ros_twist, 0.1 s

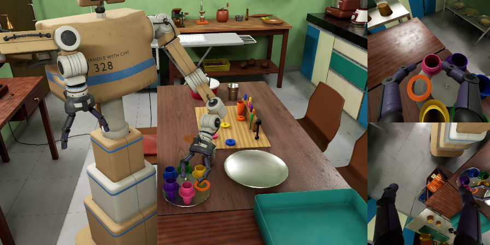R 309 -270 361, 0 0 -100, 0 100 0, 126, tips 0 -74 146, 0 74 147. L 462 49 111, 29 -72 -63, -93 -37 -1, 53, tips 0 35 146, 0 -34 146. Base. Camera 1178 -628 882, -65 59 -48, 68 74 -2

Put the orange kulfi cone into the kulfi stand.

right_twist: {linear: {x: -0.001, y: 0.006, z: 0.002}, angular: {x: 0.00, y: 0.00, z: 0.00}}
right_gripper: {position: 0.126}
right_thumb: {thumb_x: 0.000, thumb_y: 0.000, thumb_z: 0.000}
right_index: {index_x: 0.000, index_y: 0.000, index_z: 0.000}
left_twist: {linear: {x: 0.005, y: 0.172, z: 0.038}, angular: {x: -0.06, y: -0.03, z: 0.74}}
left_gripper: {position: 0.054}
left_thumb: {thumb_x: 0.000, thumb_y: 0.000, thumb_z: 0.000}
left_index: {index_x: 0.000, index_y: 0.000, index_z: 0.000}
cmd_vel: {linear: {x: 0.000, y: 0.000}, angular: {z: 0.00}}
